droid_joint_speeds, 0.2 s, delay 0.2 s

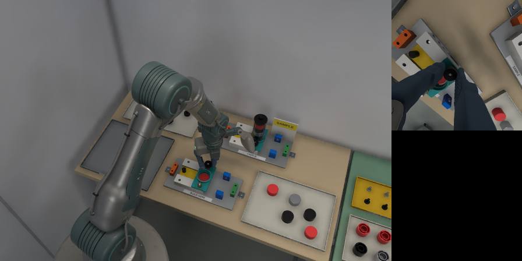R joints 4 36 117 1 27 129, 508 -34 67, 0 1 -100, 71 -70 0, 26. Torso joints 249. Base. Camera -148 -421 1261, 50 35 -79, 55 -84 -2

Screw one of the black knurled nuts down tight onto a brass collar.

[0.03, -0.02, 0.05, 0.07, -0.04, 0.76, 0.54, 0.000, 0.000, 0.000, 0.00]
